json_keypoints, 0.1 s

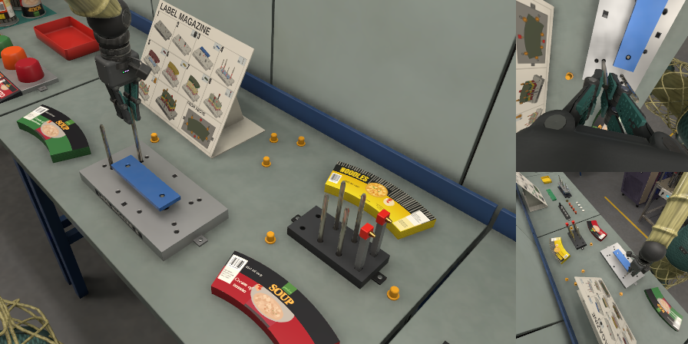R 601 9 169, -1 0 -100, -98 -18 1, 9. Base. Camera 341 -927 784, 42 63 -65, 83 -55 1
{"arm": {"points": [602.0, 8.8, 288.7, 615.3, 11.6, 168.6, 586.9, 6.3, 168.8]}, "base": [0.0, 0.0, 0.000]}

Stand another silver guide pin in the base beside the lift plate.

{"arm": {"points": [602.2, 7.5, 280.5, 611.4, 9.2, 160.5, 591.7, 5.6, 160.6]}}
